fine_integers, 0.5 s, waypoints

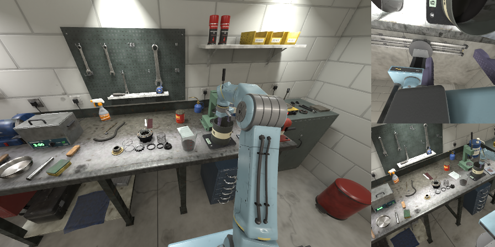R 598 -142 245, 0 0 -100, 35 -94 0, 72. Base. Camera 27 169 651, 82 -15 -55, -18 -98 0
59798,-14234,24474,30906,5577,71,7200,0,0,0

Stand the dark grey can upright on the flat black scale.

52588,-12782,25848,30921,5614,6,7200,-5,2,0
